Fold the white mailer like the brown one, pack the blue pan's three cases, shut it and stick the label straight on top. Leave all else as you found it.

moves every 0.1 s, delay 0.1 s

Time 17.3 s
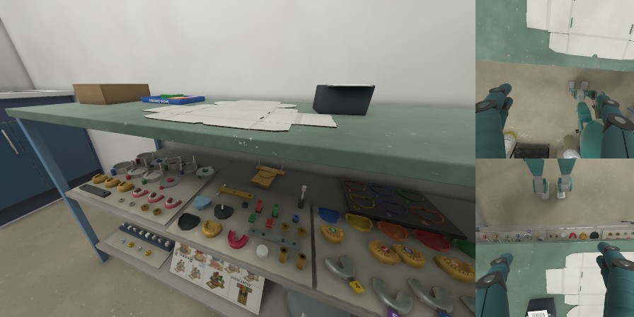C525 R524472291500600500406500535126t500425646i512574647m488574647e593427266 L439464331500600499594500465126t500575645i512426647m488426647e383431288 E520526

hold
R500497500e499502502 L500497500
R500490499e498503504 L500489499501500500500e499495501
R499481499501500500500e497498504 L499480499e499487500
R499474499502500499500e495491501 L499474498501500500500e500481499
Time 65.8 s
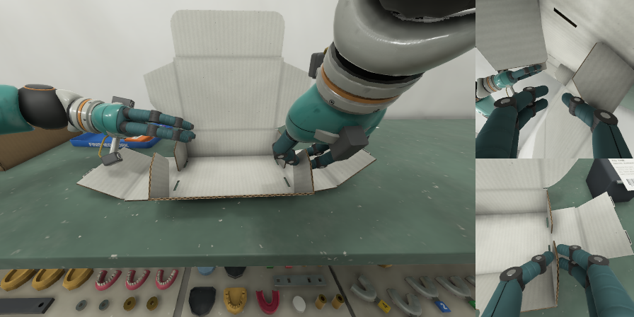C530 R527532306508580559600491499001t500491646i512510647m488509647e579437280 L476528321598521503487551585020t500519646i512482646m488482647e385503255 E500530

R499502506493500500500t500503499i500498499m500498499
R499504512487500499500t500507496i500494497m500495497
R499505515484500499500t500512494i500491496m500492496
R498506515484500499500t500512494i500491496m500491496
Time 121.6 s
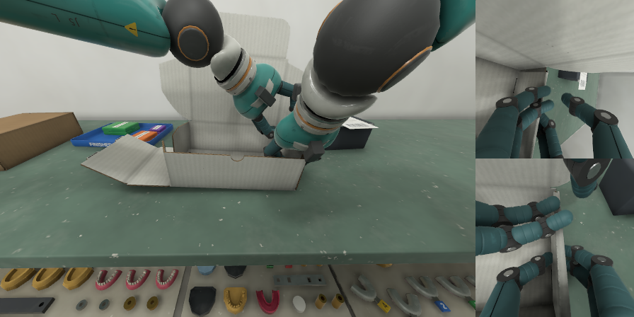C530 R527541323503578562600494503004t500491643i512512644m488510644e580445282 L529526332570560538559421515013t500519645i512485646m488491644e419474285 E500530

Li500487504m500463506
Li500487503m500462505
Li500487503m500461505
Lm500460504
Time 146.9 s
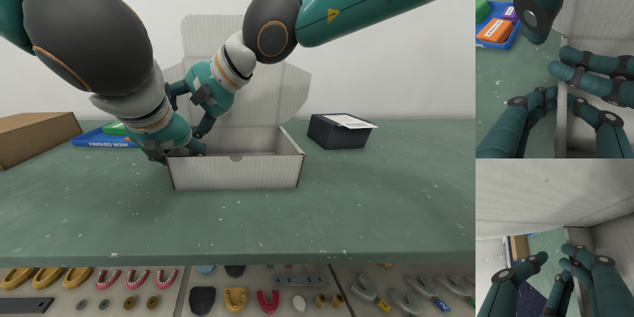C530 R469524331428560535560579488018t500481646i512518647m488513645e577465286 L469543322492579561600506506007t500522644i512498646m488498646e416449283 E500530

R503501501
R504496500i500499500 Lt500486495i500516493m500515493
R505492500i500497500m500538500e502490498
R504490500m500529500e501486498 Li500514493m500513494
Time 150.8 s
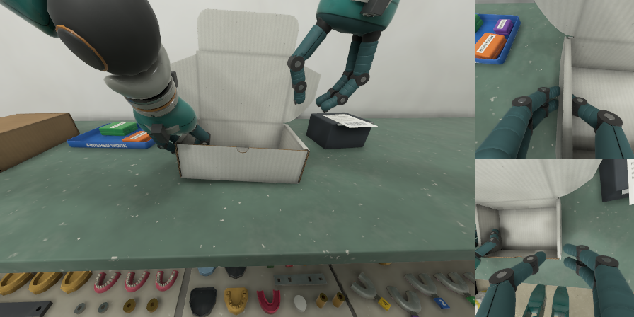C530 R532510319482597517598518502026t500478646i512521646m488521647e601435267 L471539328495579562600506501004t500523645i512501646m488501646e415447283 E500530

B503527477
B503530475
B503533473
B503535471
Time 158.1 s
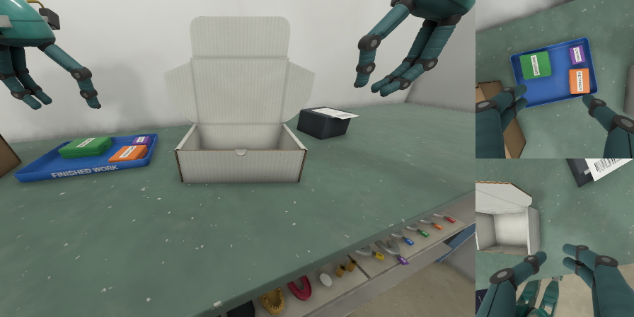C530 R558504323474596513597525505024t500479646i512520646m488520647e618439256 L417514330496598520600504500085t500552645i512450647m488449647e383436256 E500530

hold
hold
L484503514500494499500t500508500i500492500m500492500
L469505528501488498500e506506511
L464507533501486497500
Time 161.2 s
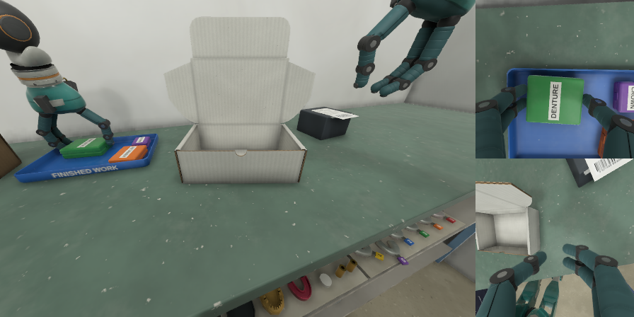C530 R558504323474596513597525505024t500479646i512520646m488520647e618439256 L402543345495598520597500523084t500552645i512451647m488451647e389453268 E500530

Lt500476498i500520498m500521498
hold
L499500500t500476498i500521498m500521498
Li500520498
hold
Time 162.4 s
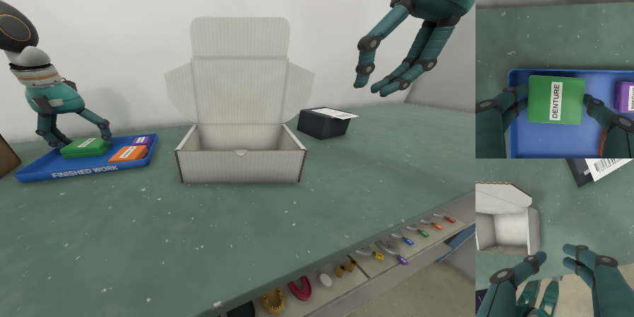C530 R558504323474596513597525505024t500479646i512520646m488520647e618439256 L401543345495598520597500524079t500550646i512454646m488454646e389453268 E500530

L501449499
L506436499
L513444496499501500500
L531460493500503500500
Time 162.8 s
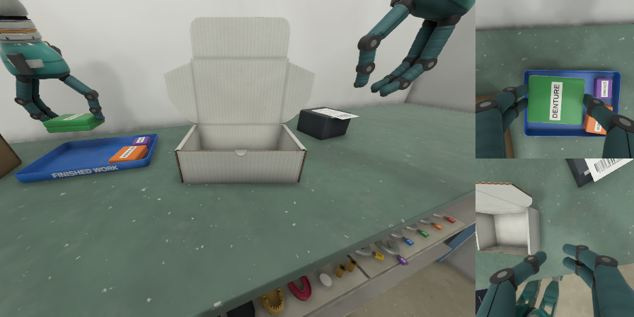C530 R558504323474596513597525505024t500479646i512520646m488520647e618439256 L404520345495598520597500523079t500550646i512454646m488454646e388442263 E500530

L548478490500504500500e510480501
L558491488500504500500
L560497487500504500500
L560500486500504500500
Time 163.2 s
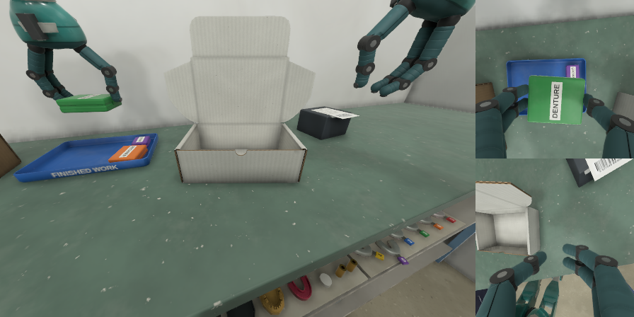C530 R558504323474596513597525505024t500479646i512520646m488520647e618439256 L427514339496598521599500517079t500550646i512454646m488454646e393435265 E500530

L561500486499504500500
L561500487499505500500e527491515
L561501488500505499500e530492516
L561502490500504499500e534495517
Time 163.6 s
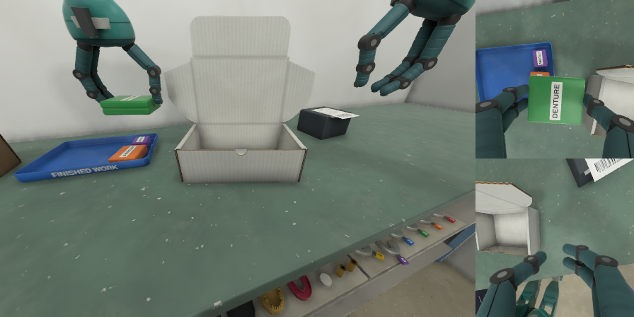C530 R558504323474596513597525505024t500479646i512520646m488520647e618439256 L453514334497598521599500510079t500550646i512454646m488454646e404432271 E500530

L561504494500504499500
L561507501500505500500
L560511506500505500500
L557511508500504500500
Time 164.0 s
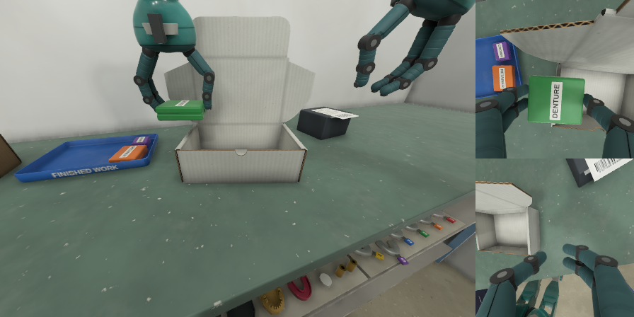C530 R558504323474596513597525505024t500479646i512520646m488520647e618439256 L479517333499598521600500504079t500550646i512454646m488454646e423434280 E500530

L550510508500503499500
L532507506500502499500
L515503503
L505501501
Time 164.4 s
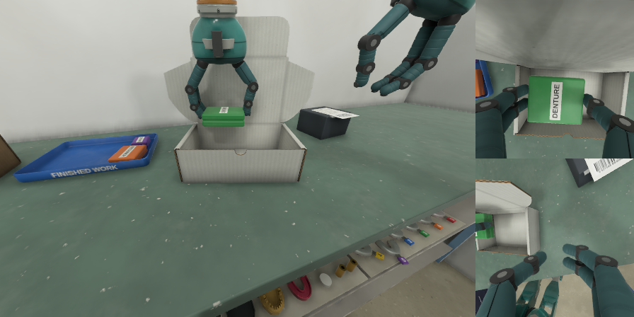C530 R558504323474596513597525505024t500479646i512520646m488520647e618439256 L494520336500598520600500501079t500550646i512454646m488454646e435439284 E500530

hold
L500500500500501500500
hold
hold
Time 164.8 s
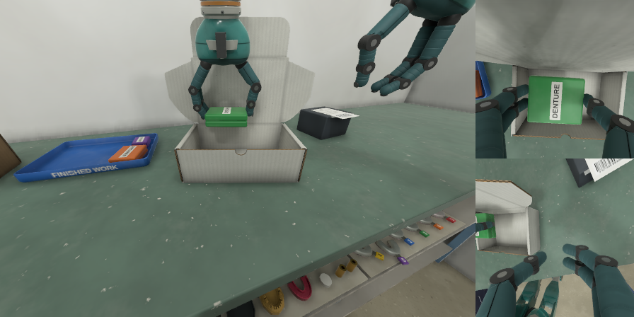C530 R558504323474596513597525505024t500479646i512520646m488520647e618439256 L495520336500598521600500500079t500550646i512454646m488454646e436439284 E500530

L501519501e504506502
L501537501
L501547500
L500542501
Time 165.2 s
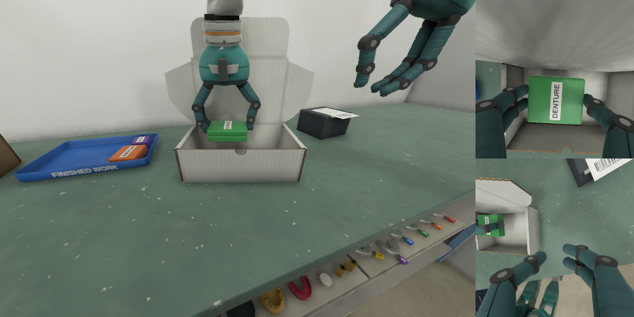C530 R558504323474596513597525505024t500479646i512520646m488520647e618439256 L495533336500598520600500500079t500550646i512454646m488454646e438445286 E500530

L500531500
L500519500t500482498i500514499m500514499
L500508500t500494500i500505500m500505500
Lt500501500i500499500m500499500
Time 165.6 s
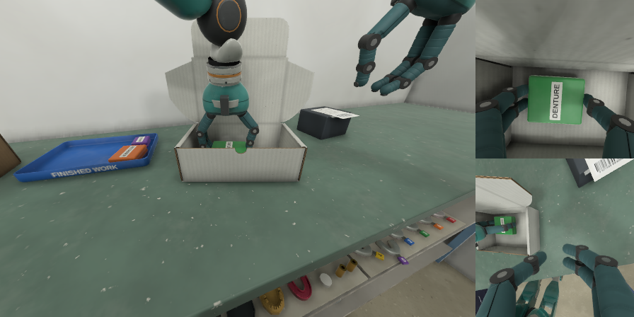C530 R558504323474596513597525505024t500479646i512520646m488520647e618439256 L495543336500598521600500500080t500551645i512454646m488454646e439451287 E500530

Lt500502500i500498500m500498500
Lt500503500i500496500m500497500
Lt500504500i500496500m500496500
Lt500505500i500493500m500493500
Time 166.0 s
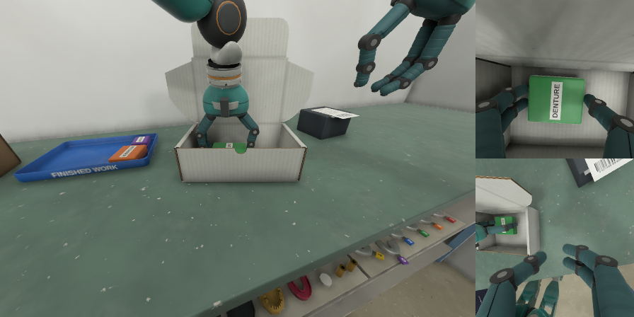C530 R558504323474596513597525505024t500479646i512520646m488520647e618439256 L495542336500598521600500500086t500554646i512451647m488451647e439451287 E500530

Lt500502500
Lm500496500
Lt500499500
hold
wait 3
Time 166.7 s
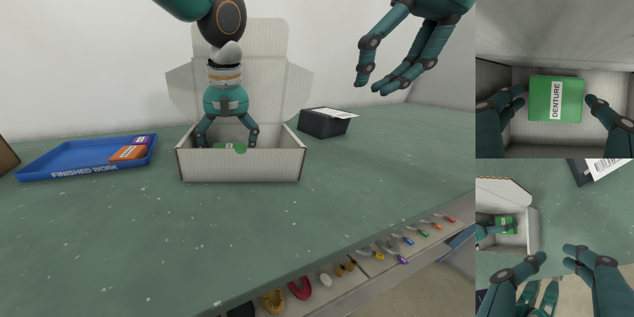C530 R558504323474596513597525505024t500479646i512520646m488520647e618439256 L495542336500598521600500500093t500556646i512445647m488445647e439451287 E500530

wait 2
L500488500
L500473500
L500456500
L497451499t500495500i500504500m500504500
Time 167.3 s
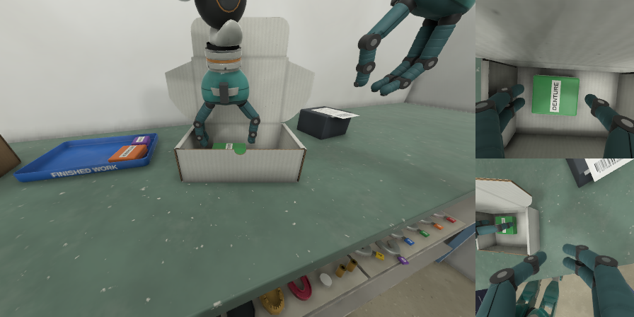C530 R558504323474596513597525505024t500479646i512520646m488520647e618439256 L495532336500598521600500500093t500556646i512445647m488445647e437445286 E500530

L487464498499499500500t500487500i500512500m500512500
L476484496497498500500t500488500i500512500m500512500
L470494495496498500500i500512500m500512500
L469495495497498500500t500496500i500512500m500512500e476492493
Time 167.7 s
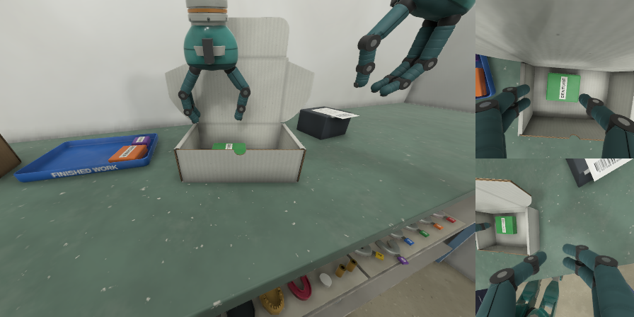C530 R558504323474596513597525505024t500479646i512520646m488520647e618439256 L486521334500598518600500502071t500544646i512457647m488457647e429439283 E500530

L469495495497498500500t500497500i500512500m500512500e477493492
L470495496497498500500t500495500i500512500m500512500e477495492
L469496497496498500500t500491500i500512500m500512500
L469498497496498500500t500488500i500512500m500512500
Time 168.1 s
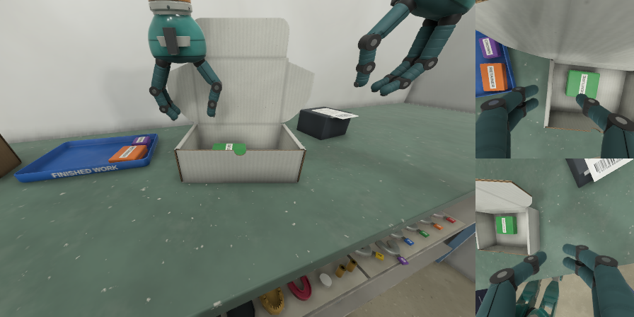C530 R558504323474596513597525505024t500479646i512520646m488520647e618439256 L473520333500599513600500505052t500539646i512470647m488470647e419437280 E500530

L469496499497498500500t500488500i500505500m500505500
L468497499497498500500t500488500i500505500m500505500
L469498500497498500500t500498500
L469499501497498500500t500493498i500509498m500509498
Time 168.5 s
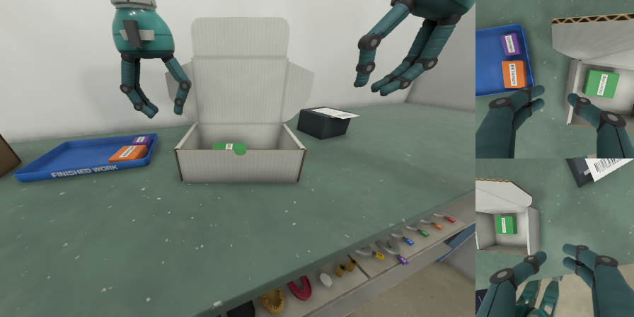C530 R558504323474596513597525505024t500479646i512520646m488520647e618439256 L460518332500600509600500508032t500526646i512478647m488478647e409437276 E500530

L469499503497498500500t500497500i500501500m500501500
L469499504496498500500t500490497i500505498m500505498
L468499504496498500500t500499501i500498501m500498501
L469500504497499500500t500497499i500503499m500503499e489502494
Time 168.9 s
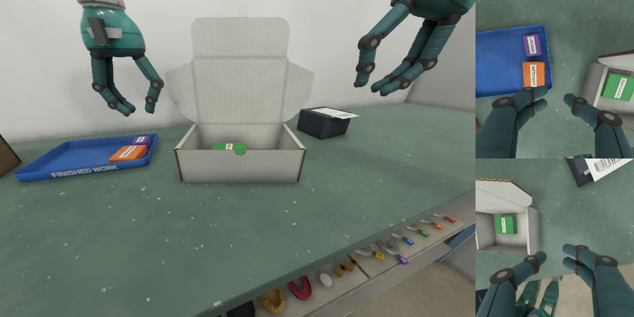C530 R558504323474596513597525505024t500479646i512520646m488520647e618439256 L446518333500600503599500511021t500520644i512482645m488482646e403439274 E500530

L471500504498499500500t500493498i500507499m500507499e491501495
L474500504498498500500t500500501i500499501m500499501
L483501502
L492500501499499500500
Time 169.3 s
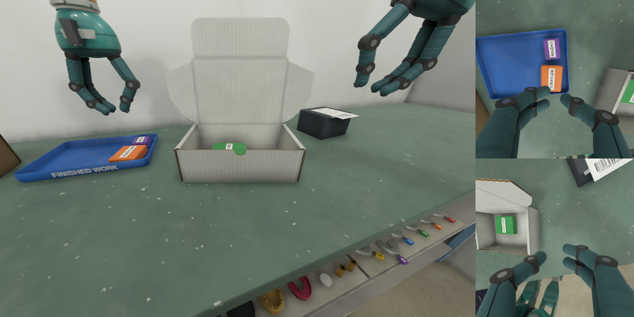C530 R558504323474596513597525505024t500479646i512520646m488520647e618439256 L435518335500600501599500513019t500519645i512483646m488483646e399440272 E500530

hold
L500500500
Li500499500m500499500
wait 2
L499519502
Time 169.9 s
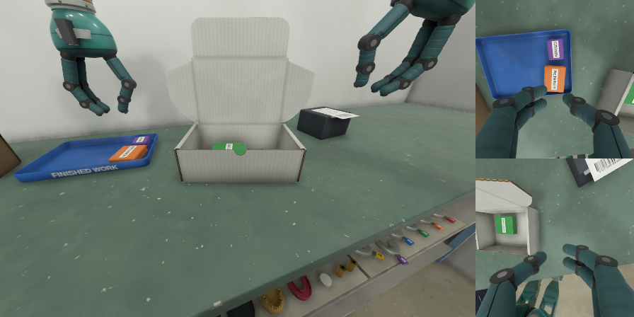C530 R558504323474596513597525505024t500479646i512520646m488520647e618439256 L435518335500600500599500513024t500521646i512480647m488480647e399440272 E500530

L498539503500499501500
L498549503499498501500
L498543504500498501500
L499530502
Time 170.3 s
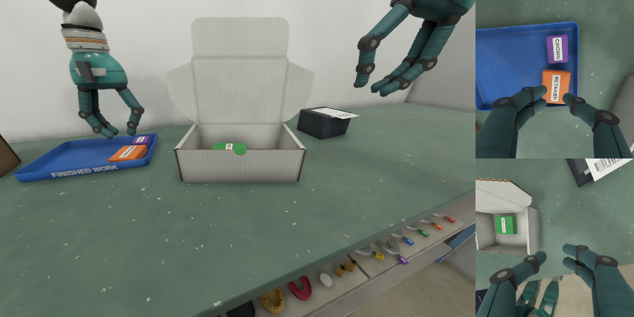C530 R558504323474596513597525505024t500479646i512520646m488520647e618439256 L434536336499600499599501516024t500521646i512480647m488480647e401449276 E500530

L499515501
L500508500
L500508500
hold
